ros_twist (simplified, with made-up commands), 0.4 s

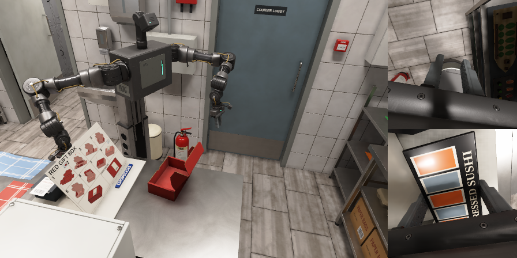R 41 -596 940, 0 0 -100, -93 -36 0, 82. L 526 179 1032, 21 -3 -98, 2 -100 4, 30. Base. Camera 1173 -1037 1930, -47 68 -57, 81 59 4

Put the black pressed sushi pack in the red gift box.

right_twist: {linear: {x: -0.001, y: 0.000, z: 0.003}, angular: {x: 0.00, y: 0.00, z: 0.00}}
right_gripper: {position: 0.081}
left_twist: {linear: {x: 0.000, y: 0.000, z: 0.000}, angular: {x: 0.00, y: 0.00, z: 0.00}}
left_gripper: {position: 0.030}
cmd_vel: {linear: {x: 0.000, y: 0.000}, angular: {z: 0.000}}
